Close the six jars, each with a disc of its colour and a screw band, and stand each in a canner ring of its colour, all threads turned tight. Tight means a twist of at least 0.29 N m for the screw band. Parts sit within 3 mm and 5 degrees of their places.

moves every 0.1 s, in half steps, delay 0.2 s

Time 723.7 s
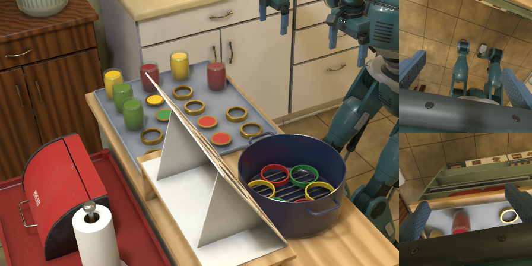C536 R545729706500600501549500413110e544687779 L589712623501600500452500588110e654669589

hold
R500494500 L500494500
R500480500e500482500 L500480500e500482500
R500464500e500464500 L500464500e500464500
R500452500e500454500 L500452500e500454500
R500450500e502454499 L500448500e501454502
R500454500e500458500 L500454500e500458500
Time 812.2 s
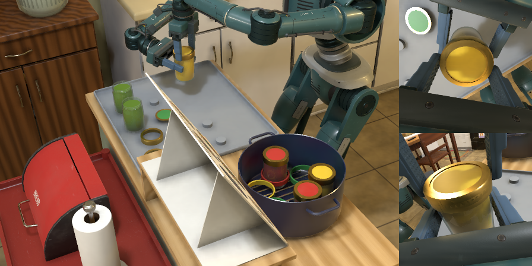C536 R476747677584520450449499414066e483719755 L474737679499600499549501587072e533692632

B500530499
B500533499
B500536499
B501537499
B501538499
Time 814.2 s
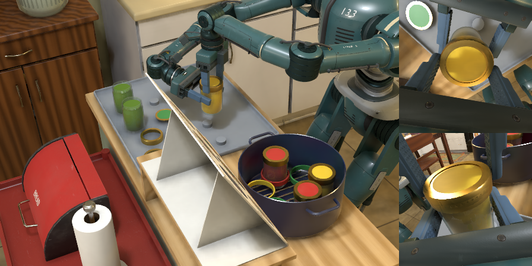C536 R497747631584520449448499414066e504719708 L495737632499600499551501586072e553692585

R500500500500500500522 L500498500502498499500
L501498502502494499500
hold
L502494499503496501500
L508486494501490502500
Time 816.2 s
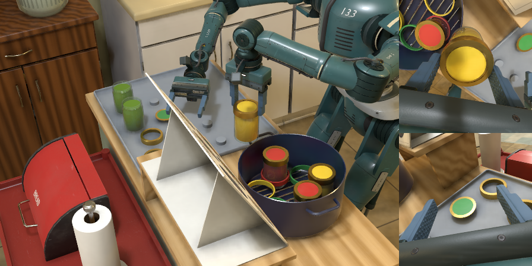C536 R469757622466530411407501536088e507714739 L519723573500600501413500549072e587685545

R445526511521578485500 L520498416498448501500
R451526509519578482500 L512496446500464500500
R454524510517578479500 L505496475500482500500
R460522508514576478500
R467518505510570479500
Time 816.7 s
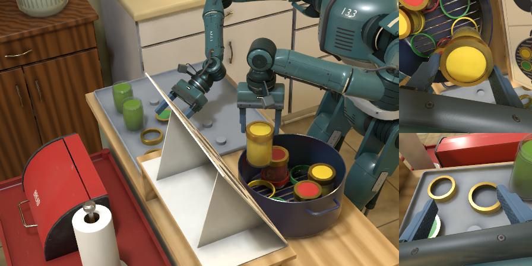C536 R455764625426552458451501587088e502704716 L523723554500600500401500511072e595686541

R478514503505558482500
R487508502502536489500
R494504502501518494500
hold
hold
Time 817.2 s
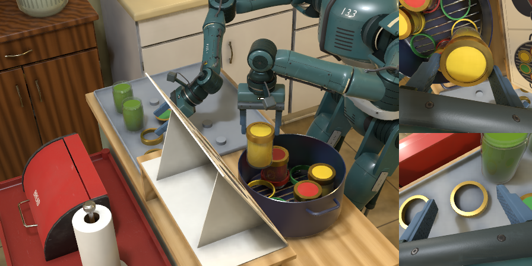C536 R449768626423564494492499600088e504706699 L523723554500600500401500511072e595686541

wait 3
R498500501 L498498501
hold
R498500501
L501496502
hold
hold
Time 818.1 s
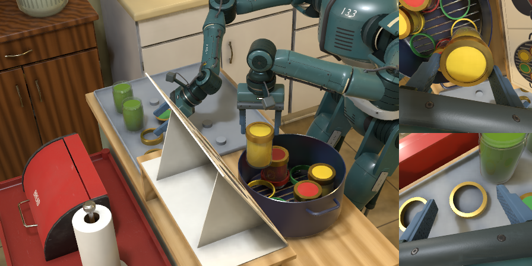C536 R449768626423564495493500600088e504706698 L523723554500600500401500511072e595686541

hold
R492510498 L500500500
R484520499 L503506501
R476538497 L506524501499500498500e503504498
R473548496 L506542501e507510495
R481542496 L503556501e510520493
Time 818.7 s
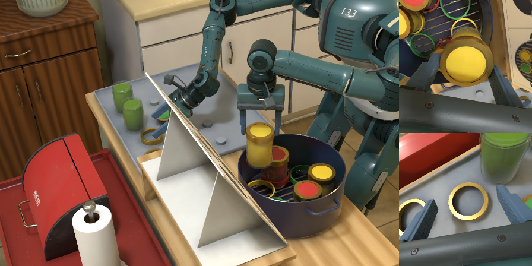C536 R446772626424564495493500600088e505709697 L523726555500600500401500511072e596687541

R490526500498500501470 L502566499e505526494
R497514499 L500572500e504528495
L500568500e502528496
L500560500e501526497
L501554502e503518498
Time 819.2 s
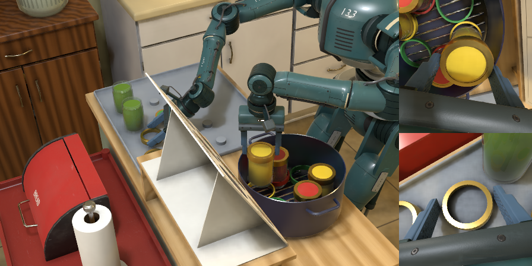C536 R443779625423564494493500600072e506713694 L523743554500600500401500511072e597693539

L501546502
R500496500 L500538500
R500482500 L500526500
R504468502 L500518500
R521456503500498500500 L501510502
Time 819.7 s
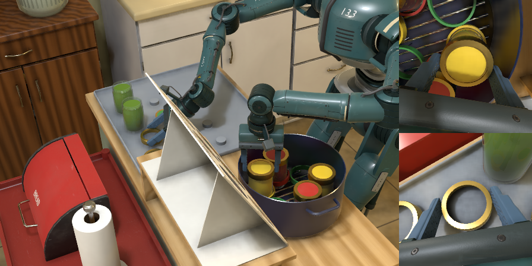C536 R443778625423564494493500600071e506713694 L523755555500600500401500511072e597698539

R544454504502496499500
R579468506502492499500e489468530
R612490508500490500500e491478533 L500504500502500499510
R635502509500488500500 L500504500500500500507
R639504509502488499500 L501502502
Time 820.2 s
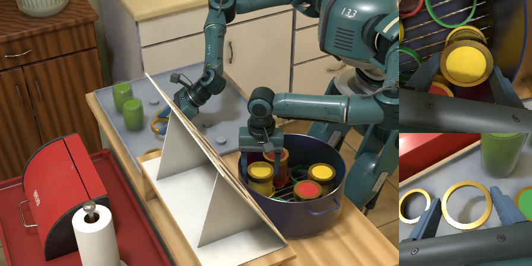C536 R459769626424564490487500599071e503706702 L523756555500600500401500511072e597698539

R642504509502486499500 L498498501500500500500
R640506510503486501500 L498496501
R639506509503486501500 L498482501
R635510507500488500500e511514459 L497464499
R611528506500490500500e516528455 L497434499
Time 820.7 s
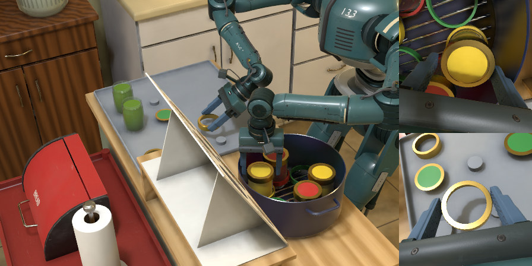C536 R496769628426564481475500597071e504707701 L524756555501600500401501511078e597698539

R578546505500492500500 L500418500
R543548502 L500426500
R517538500500498500516 L500450500
R502520499 L500476500
hold
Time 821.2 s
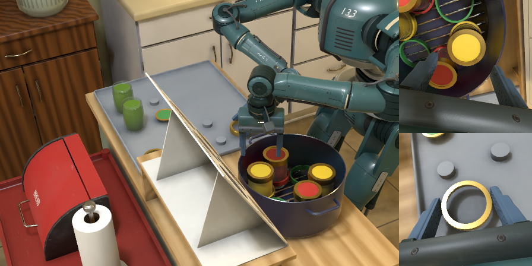C536 R514778629427564476470500595072e507715693 L524739555500600500401500511079e597692540

hold
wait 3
R500496500
R500486500
R500458500
R501438502
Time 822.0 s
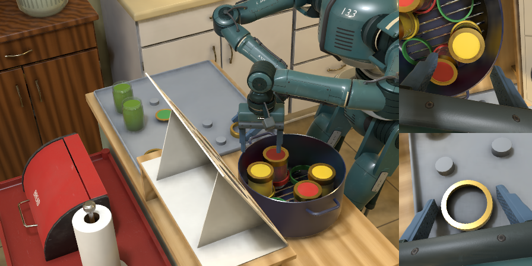C536 R514778629427564476469500595087e507715694 L524738555501600500401501511079e597691540

R501448502
R500472500
hold
hold
hold
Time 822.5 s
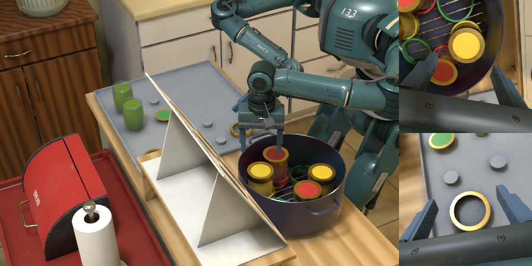C536 R514767629427564476469500595087e505709695 L524738555501600500401501511079e597691540

R483494507500500500493
R461486517500502500500
R423478533
R395478545501504497500
R378486552
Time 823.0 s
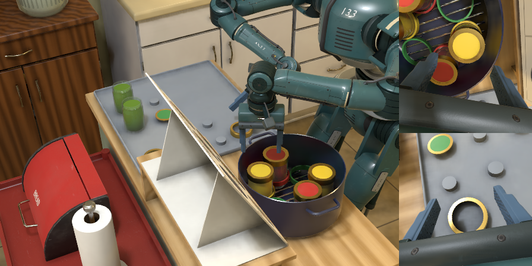C536 R508766631427564477470500595080e503706702 L524738555501600500401501511079e597691540

R372496554499504498500
R371510557500504500500
R370518555500504500500e505490571
R383522549e507494553
R397518544500502500500
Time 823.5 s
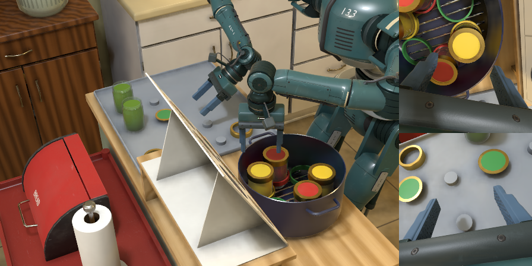C536 R475765645426565480473500596080e502700726 L524738555501600500401501511079e597692540

R434512528500502500500
R467508515
R489504505
hold
hold
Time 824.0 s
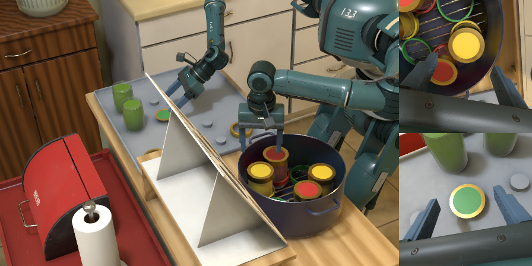C536 R456768654426564481474500597080e503701732 L524738555501600500401501511079e597692540

hold
hold
R502500499
R503500498
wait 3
R493510497
R488520493
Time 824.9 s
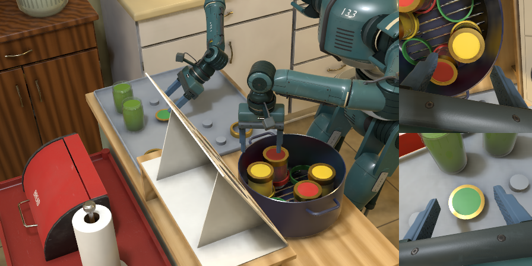C536 R457768653426564481474500597080e503701732 L524738555501600500401501511079e597692540

R486536490
R485544489
R487540492498500501500
R494526495498500501479
R499512498
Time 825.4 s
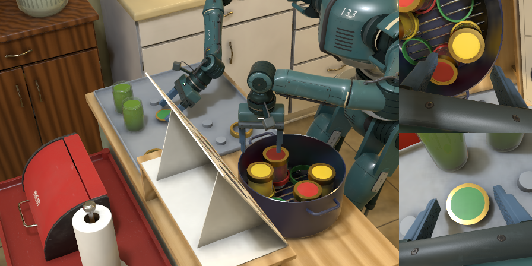C536 R453777651426564481475500597080e503706728 L524738555501600500401501511079e597692540

R500504500
hold
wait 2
R500498500500500500494
R500484500
R500464500
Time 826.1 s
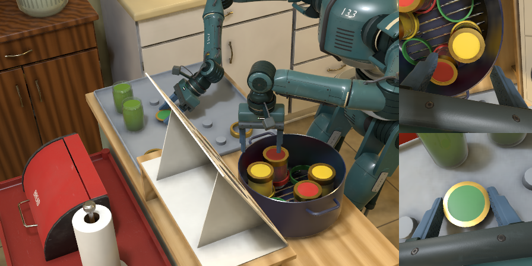C536 R453779651426564480475500597063e503707727 L524738555501600500401501511079e597692540

R498432504
R491408511502502499500e503444522 Le500498500
R465400531501504497500e508438536
R440410551499506498500
R423442568500506500500
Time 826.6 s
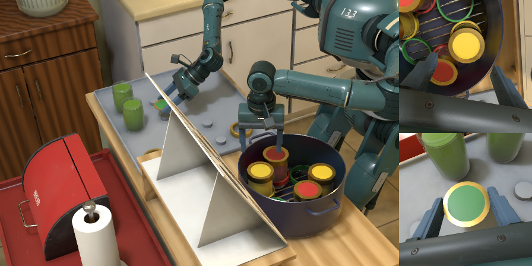C536 R451763653426564481475500597063e503696733 L524738555501600500401501511079e597691540

R418468571500506500500
R437490553500506500500
R463496530
R488500511
hold
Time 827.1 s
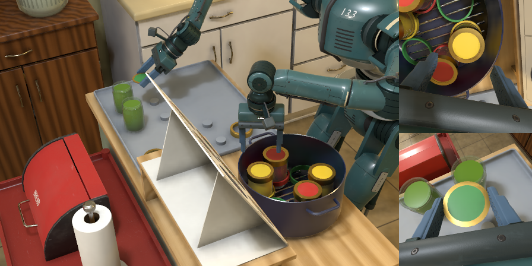C536 R433752668425565485480500598063e506693741 L523738555501600500401501511079e597692540

hold
R485502496 L500494500500488500500
R467500494 L500488500500474500500
R443500488 L500478500501452502500
R433502483e488500450 L500476500501432502509
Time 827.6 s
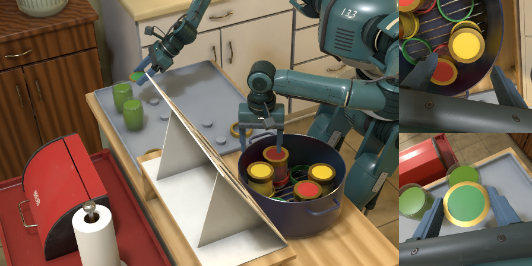C536 R431752669425565485481500598063e505693739 L524737555501600500400501505079e597691540

R444508485e489506456 L500482500500420500500
R467512491e492510471 L498492504500416500500
R486514497 L497496521498416501500
R497512499 L496500544498416501500
R500512500 L492500581501414502500
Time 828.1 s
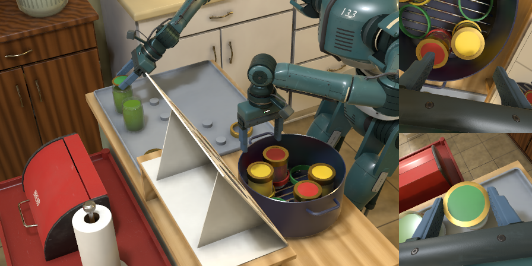C536 R418754666425565485481500598063e503695730 L523733555500600500417500444088e596689540

R500516500 L488500613501414502500e459486521
R500514500 L485500634500414500500e444482531
R500508500498500501519 L485500641500414500500e435482540
R500504500 L485500644501414502500e431482547
R500500500500500500500 L486500643503414501500e431480555
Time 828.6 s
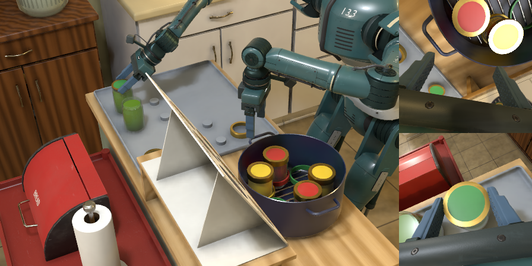C536 R418758666425564485481500598063e503697730 L521733581500600499479499402088e585686547

R500500500 L486502643503414501500e430478565
R500500500501500502500 L486510638501414502500
R497506499498500508500 L487534623501414502500
R496514501496500519500 L490560602503416501500
R494528499494500533500 L494582565503422501500
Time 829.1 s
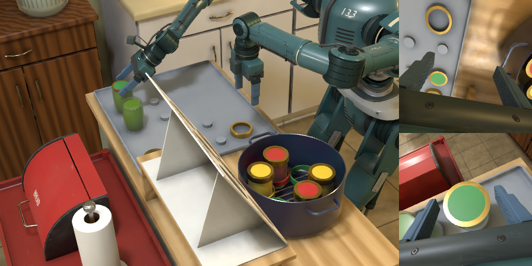C536 R418758666424563485481500598082e503697730 L518734618500600499554499416088e567681564

R492532496490500546500 L496590529501428502500
R494534495488500550500 L498594508501430502500
R492532496490500548500 L499596503501432502500
R495526496491498540473 L500582500501442502500
R499514498494498523500 L499552498501462502500
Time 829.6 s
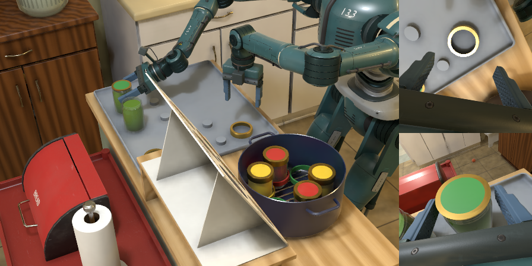C536 R416766666408534482481500598082e504714730 L517757630500600500595500469088e560690570

R502502499498500511500 L499524498500482500500
L502508499500494500500
hold
hold
R500500500
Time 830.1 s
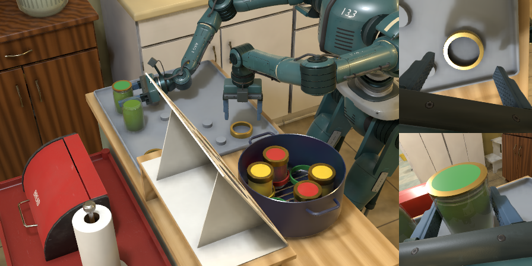C536 R416768666404519481481500598065e505719729 L517767630500600500600500492088e560694570

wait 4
R498500501
hold
hold
L497512502
L496524505
L495544506
L495556506
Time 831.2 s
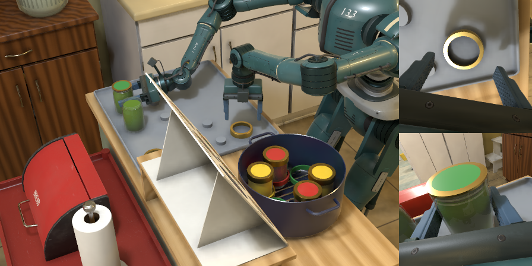C536 R416768666404519481481500598065e505719729 L517768630500600500600500492088e559695571

L498550504
L500534500500500500471
R498494501 L500518500e498502504
R498484501
R500450500
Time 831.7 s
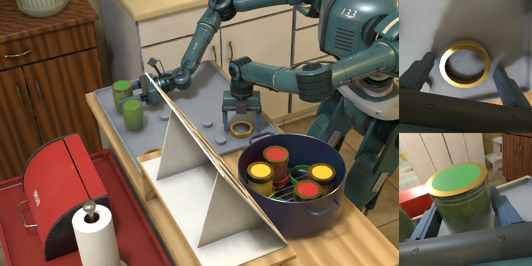C536 R416768666404519481481500598065e505718729 L516779631500600500600500492080e558701573

R503412501
R503376501
R503362501 L500496500
R503366501500500500500 L500480500
R508392497e501440519 L500456500
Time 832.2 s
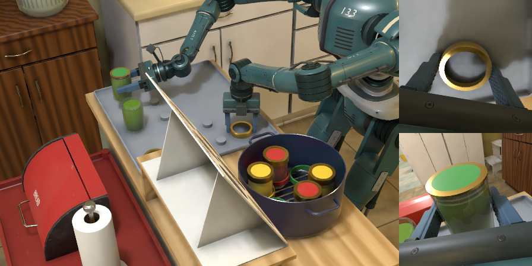C536 R416749666404519481481500598065e505706736 L516779631500600500600500492071e558700573

R525432487 L500418500500496500500
R550468473500498500500 L500384500500492500500
R583492458 L500366500500486500500
R605496445 L497358499502482499500
R617500437501498502500 L490356492502472499500
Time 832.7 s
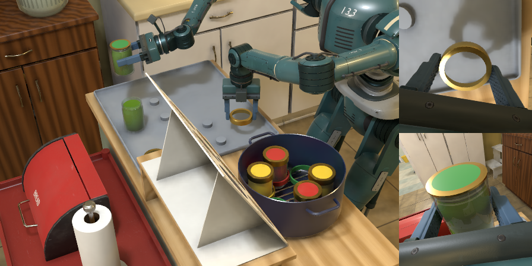C536 R423729662404520480480500598065e505698739 L516760631500600500600500496071e560688571

R617500437e490498461 L476358483500460500500e511462502
R618500436500498500500e489498449 L459358472500448500500e511432524
R618502436500498500500e489502437 L447362466499440498500e510446522
R620504437e491508426 L447370466500440500500e505432543
R618510439499498503500e493516415 L458404471500450500500e506440547
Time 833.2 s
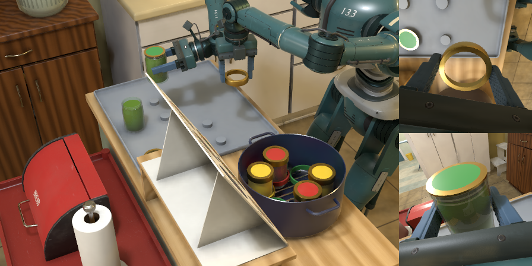C536 R453729646404520479479500598065e503698728 L509722627500600500595500530071e562672575

R618530436e499530403 L470440482498468501500e509454538
R617544437498498501500e506540396 L485480493498486501500e502480518
R602552444500498500500 L495530496500496500500e499504496
R580548455500498500500 L499564498e496524481
R547530473 L500580500
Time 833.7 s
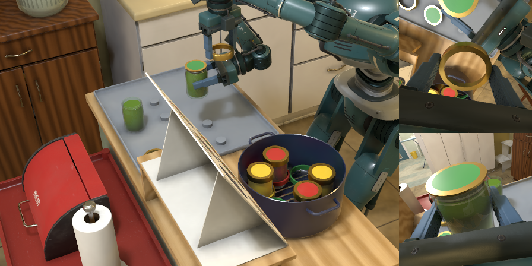C536 R484736630404519478477500597065e503706704 L501705622500600500582500558071e563663582

R521512488 L500576500
R504502499 L500550500
L500524500
hold
hold
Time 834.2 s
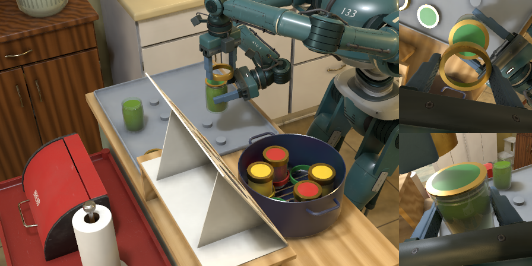C536 R492742625405519477477500597065e505710698 L501722622501600500581500558071e562670578

L501500502
hold
L499500503
L492500510
L485500520
L482502527
L484506526
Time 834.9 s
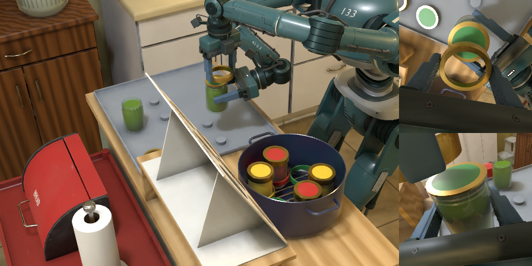C536 R492742625405519477477500597065e505710698 L500722623501600500581499558071e561670580

R502498499 L490516514499500503500
L496528505
L500534500
L500534500
L500524500
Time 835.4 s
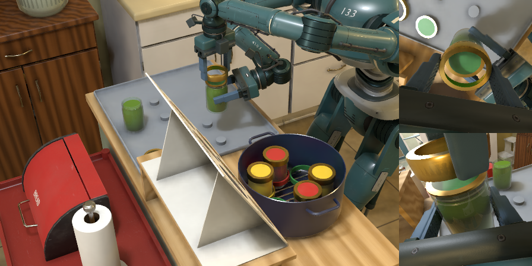C536 R493741625405519477477500597065e505710697 L497727628500600500581500558071e558673583

L503518501500502500500
R500494500498496501500 L503512501502508499500
R499494498499490503500 L503510501501522497500
R499494498499480503500 L503508501499550498500
R501496497500468500500 L503506501497580499500
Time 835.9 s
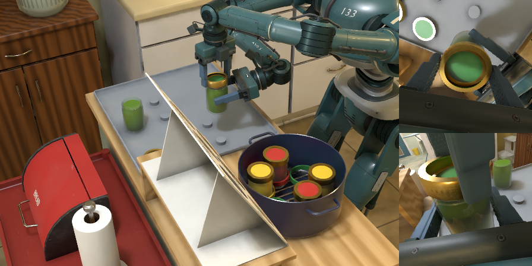C536 R493742625405520475475500597065e504709699 L497731628500600501584500555072e558674582

R502496496500460500500 L503504501497602499500
R502498496500458500500 L502504499497612499500
R501498494500456500500 L502504499496614498500
R502498496500454500500 L502504499496618498500
R503498498500454500500 L503504501496618498500
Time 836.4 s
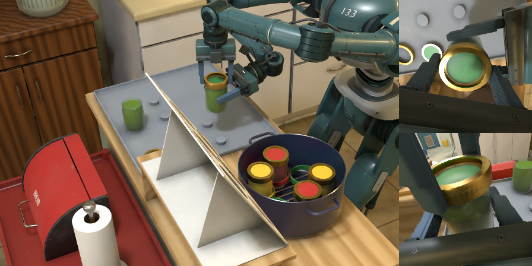C536 R493742624417519447446500584065e502703715 L497731628499600501598501478071e557678581

R505498497500454500500 L504504499496618498500
R504498495502456499500 L503504498496616498500
R504498495502456499500 L502504499496616498500
R504496495500454500500 L502504499498618497500
R505494497500454500500 L503502501498620497500
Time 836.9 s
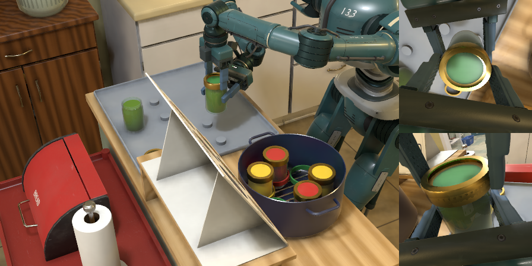C536 R494742622446519418417500555065e504698734 L497732627499600501531501405071e557681580

R507494495499454498500 L503502501499618498500
R508494494497456499500 L503504501499612498500
R507494495497462499500e517558535 L502506503499596498500
R507494495499472498500e519574524 L501504504499574498500
R504494495500478500500e523590516 L501504504500562500500
